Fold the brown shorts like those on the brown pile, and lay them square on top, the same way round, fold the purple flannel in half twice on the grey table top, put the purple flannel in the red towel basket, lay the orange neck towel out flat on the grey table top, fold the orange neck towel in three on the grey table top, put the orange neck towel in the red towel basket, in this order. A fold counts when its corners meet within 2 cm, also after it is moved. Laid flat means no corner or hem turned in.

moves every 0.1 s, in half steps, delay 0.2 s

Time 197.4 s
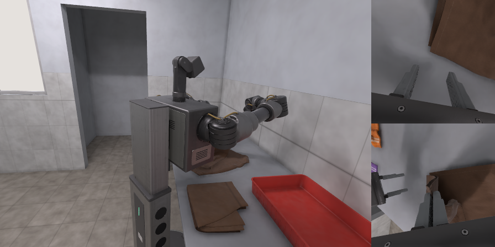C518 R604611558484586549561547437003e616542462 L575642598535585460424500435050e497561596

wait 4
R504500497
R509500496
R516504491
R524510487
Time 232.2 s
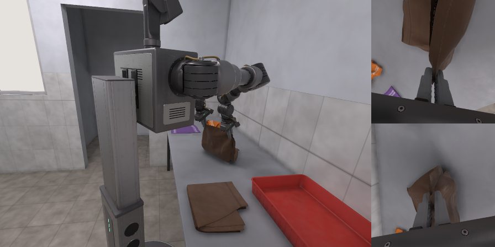C518 R580606516531591527431541440007e580508452 L543604558530591527431541440007e479505568

R515498511 L514500509 B492500500
R512498510 L512500510 B493500500
R510500508 L510500508 B494500500
R507500505 L507500507 B496500500
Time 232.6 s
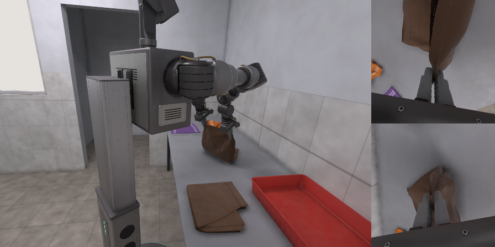C518 R580606516531591527431541441007e576507451 L543604558531591527431541441007e477505565

R505498503 L505498503 B497500500
hold
hold
hold
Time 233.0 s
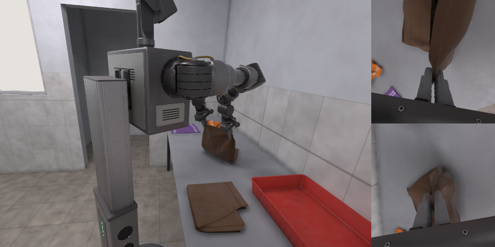C518 R580606516531591527431541441007e574508450 L543604558531591527431541441007e476505563

hold
hold
R495506495 L495506495
R488514490 L488514490
R478530482 L478532482
